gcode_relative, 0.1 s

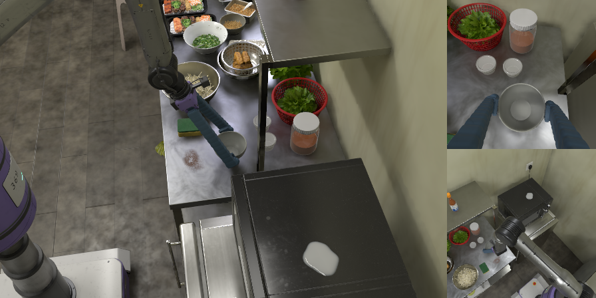R 776 169 83, 43 -1 -90, -2 -100 0, 116. Camera 653 -907 1402, 6 63 -78, 99 -14 -4

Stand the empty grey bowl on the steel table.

G91 G1 X-19.4 Y-5.5 Z1.0 A0.1 B0.4 C-0.6 S106.3
